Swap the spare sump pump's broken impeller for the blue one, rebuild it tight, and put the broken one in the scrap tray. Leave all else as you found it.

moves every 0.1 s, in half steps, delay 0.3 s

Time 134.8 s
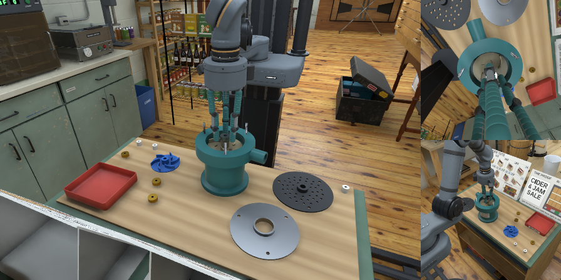C531 R508586399500600500477500403033e516473443

R500500500500618500500
R500500498500620500500
R500500500502620500500
R500500500502618500500
R500500500500618500500
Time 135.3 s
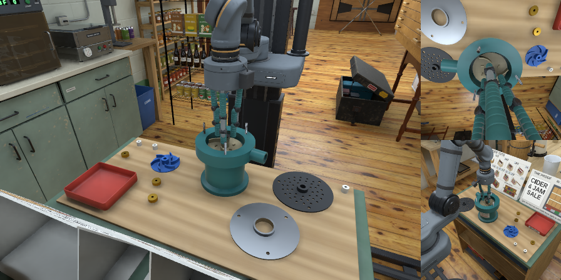C531 R508586399500600500403500478033e519473442

R500500500500618500500
R500500500500618500500
R500500500500620500500
R502502500500620500500
R502500500502610502500
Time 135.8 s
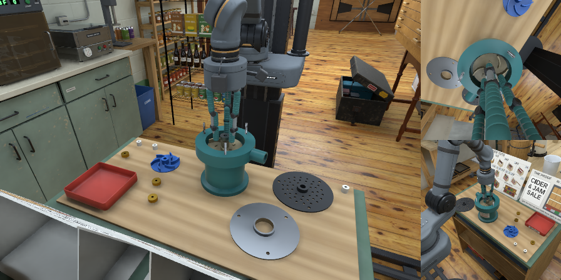C531 R508586399501600500437500578033e522473441

R500500500502568502500
R500500500500524500500
hold
hold
R500500500500496502484
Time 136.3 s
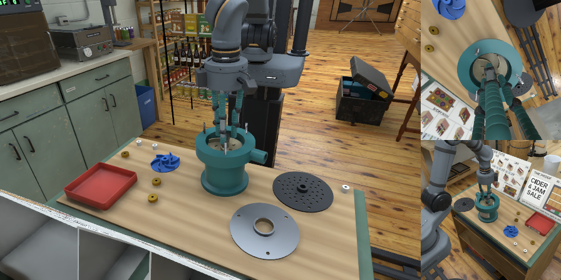C531 R508586399500600500528500596033e525473440

R500500500500486502500
R500500500500446500500
R500498500500404500500
R500498502500384500500
R500498502500382500500
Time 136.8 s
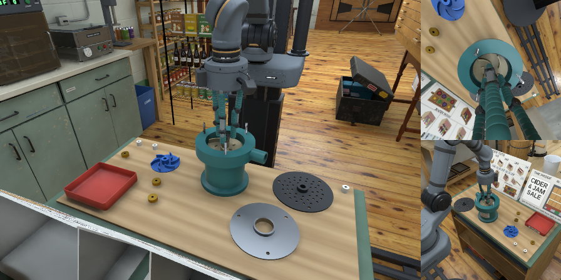C531 R508586399500600500527500596030e526473440

R500498502500382500500
R500498502500380500490
R500498502500380500500
R500498502500380500500
R500498502500382500500
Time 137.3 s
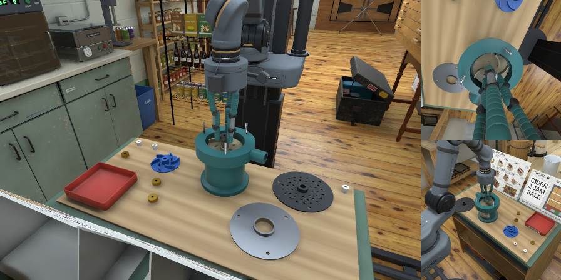C531 R508586399500600500440500580024e522473441

R500496502500382500500
R500496502500380502500
R500496502500380502500
R498496502500382500500
R498496502500382500500
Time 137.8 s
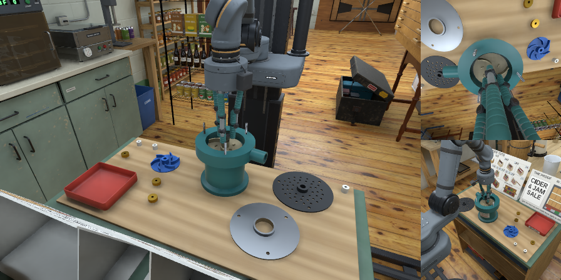C531 R508586399500600500404500471024e519473442

R498496502500380500500
R498496502500382500500
R498496502498382500500
R498494502498380500500
R498494502498380500500
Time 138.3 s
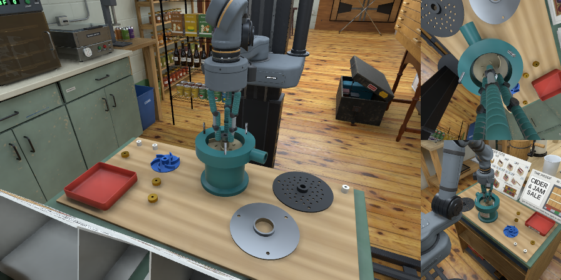C531 R508586399500600500484500401024e515473443

R498494500498390500500
R498494500498432500500
R498494500498476500500
hold
hold
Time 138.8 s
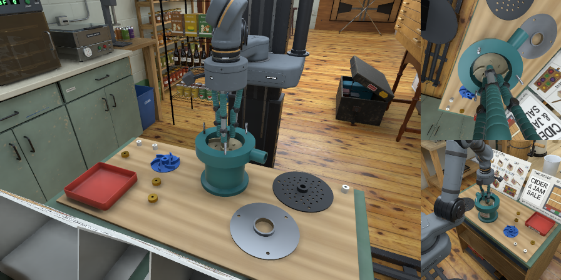C531 R508586399500600500580500440024e513474444

R498496500500504500510
R498498500500514500509
R498498500498554500500
R502502500498596500500
R502502500500616500500
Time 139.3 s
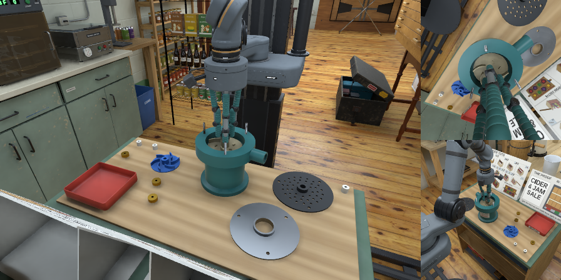C531 R508586399500600501585500448027e513474444

R500500500502618500500
R500500500502620500500
R500502500500620500500e517496493
R500502500500618500500
R502500500500610500500
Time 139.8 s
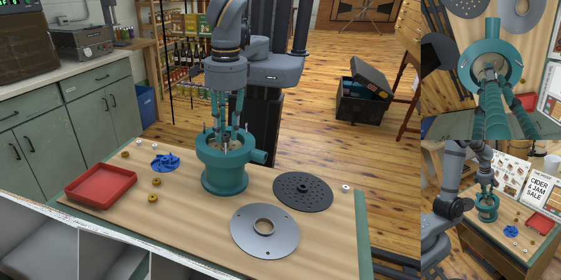C531 R508586399500600500521500402033e514473444

R500500500500570500500
hold
hold
hold
R500500500500496500484
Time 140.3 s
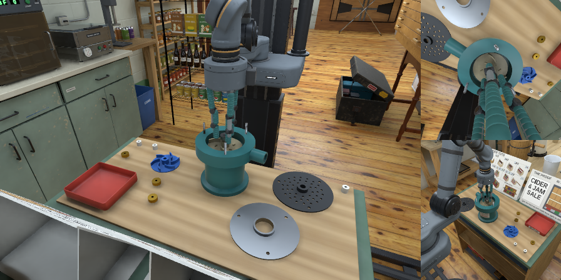C531 R508586399500600500430500428033e517473442

R500500500500486500500
R500498500500446500500
R500498502500404500500
R500498502500386502500
R500496502500382502500
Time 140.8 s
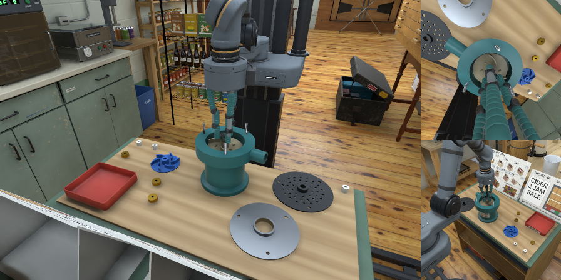C531 R508586399500600500438500422025e517473442

R500496502500380500490
R500498502500382500500
R500498500500382500500
R500498502500390500500
R500498502500430500500
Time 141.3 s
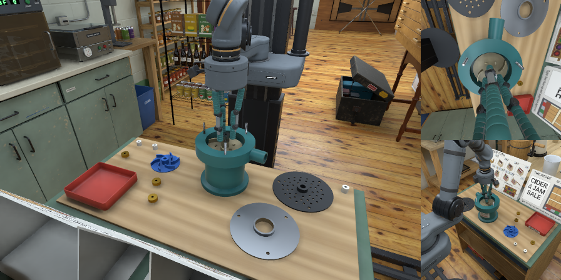C531 R508585399500600500539500408024e515473444

R500500500500474500500
hold
hold
R498482500500506500500
R496464501500516500500
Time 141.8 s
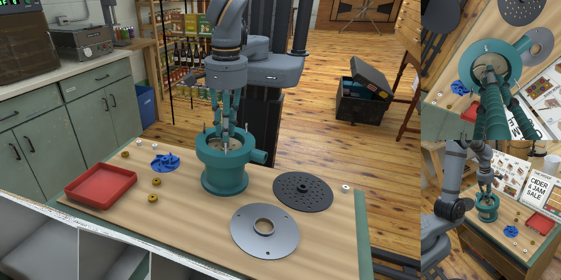C531 R508585399500600500587500450024e513474445

R485444505500548500500
R468436511500584500500
R429452520500604498500
R395480530502610498500
R376498535502614498500
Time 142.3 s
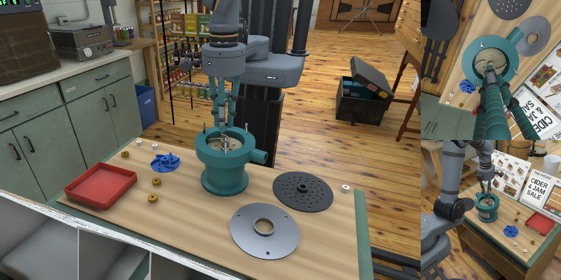C531 R506576400500600499571500429024e513472449

R376510535502614500500
R382526534502612502500
R389546533502612502500
R395566530500612502500
R402580528500612502500
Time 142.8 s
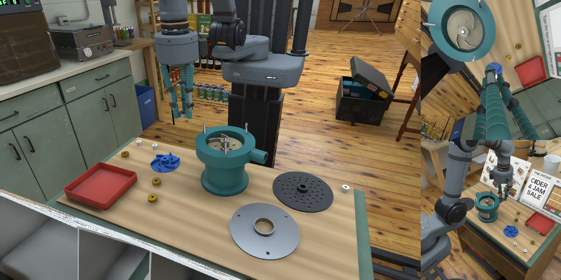C531 R477573408501600500475500403024e502471454

R408584527499612504500
R410586525499612504500
R417590524500612502500
R423596521500612502500
R445598515500612502500
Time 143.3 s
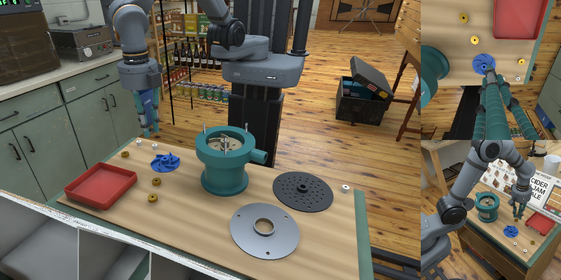C531 R453590416501600500407501464024e484480449

R470594507499612504500
R490574500501612504500
R498550498502604502500
R500524498500566502500
hold
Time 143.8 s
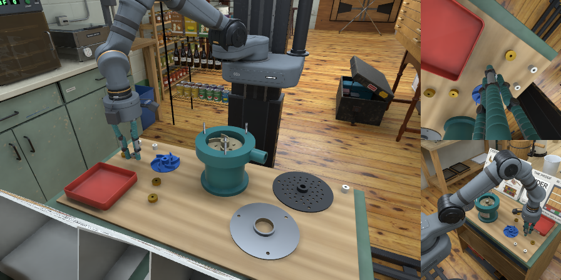C531 R436616421501600500423501564024e466497444

hold
R502502498500500500500
hold
hold
R502502498500500500513
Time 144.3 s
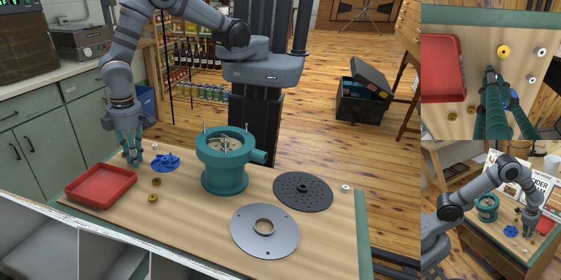C531 R436622421500600500464500593024e466502442

hold
hold
R498500500
R498498502
R500482500
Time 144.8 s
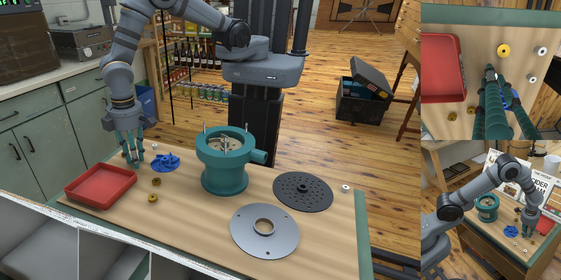C531 R436623421500600500464500593035e466502442

R502460500500498500500
R509432497500488500500
R519412495500478498500
R543402487500472498500
R571400480502472498500
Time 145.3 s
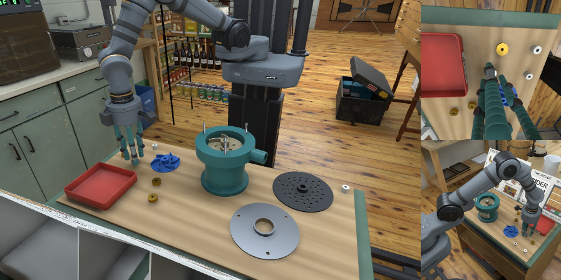C531 R436617421499600500463500593037e467499443

R588402473502472500500
R592406471502472500500
R594410472500472498500
R598416472503474496500
R609434470503474496500
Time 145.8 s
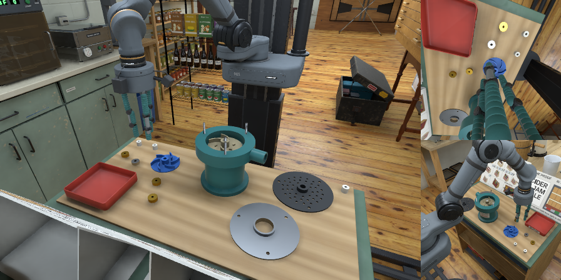C531 R452590416499600499441500581037e484481447

R620454464502472498500
R627476461502472498500
R626492463502472498500
R618500466500472498500
R605502470500474498500
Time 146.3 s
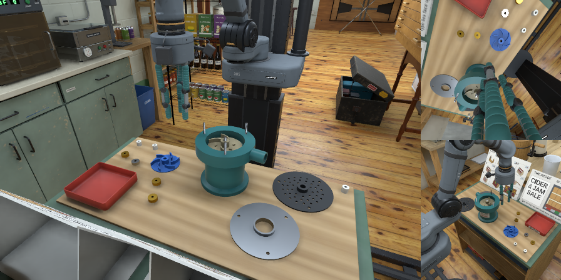C531 R480572407499600500423500563037e507471452

R577508479500474498500
R545512488500474498500
R519510493498484498500
hold
hold
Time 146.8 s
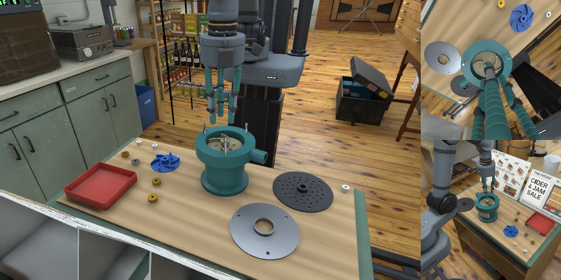C531 R507573400499600500409499542037e522469449

R500498500500500500500
hold
hold
R498520500500500500497
R498540498
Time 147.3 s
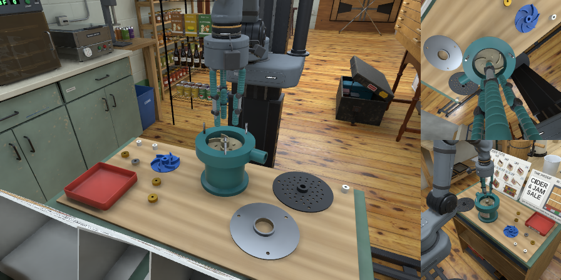C531 R508574399500600500407500538037e523469448

R500550498
R500546498
R500538500500500500500
R500532500
R500524500
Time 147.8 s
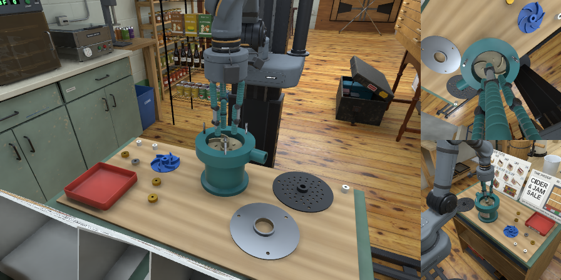C531 R508582399500600500407500538034e522471444

R500516500
hold
hold
hold
R500502500500500500481
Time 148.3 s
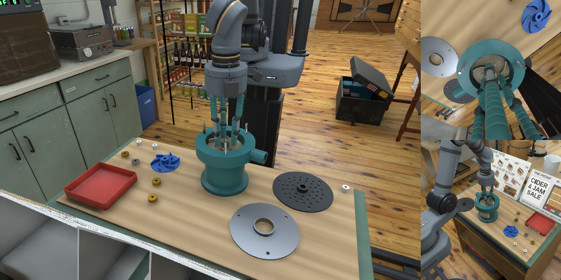C531 R508589399500600500407500538034e521474439

hold
hold
R500500500
hold
hold
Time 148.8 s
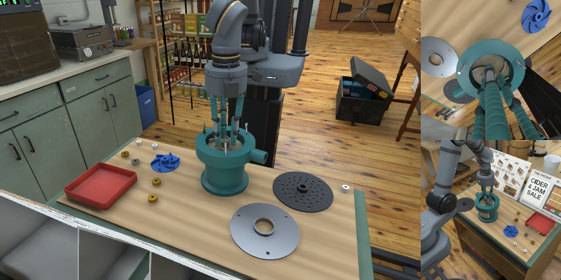C531 R508589399500600500407500538028e521474439

hold
hold
R500498500500500500490
R500482500
R500466500
R500452500
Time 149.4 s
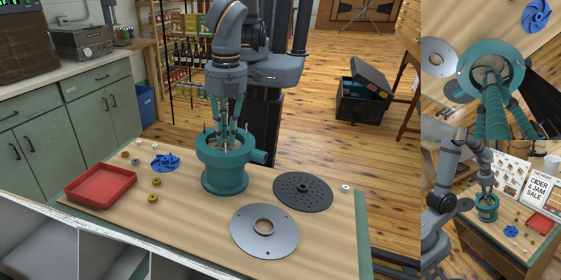C531 R508589399500600500407500538022e521474439

R500446500e514486527
R500440500
R494440499
R464452496
R426470493
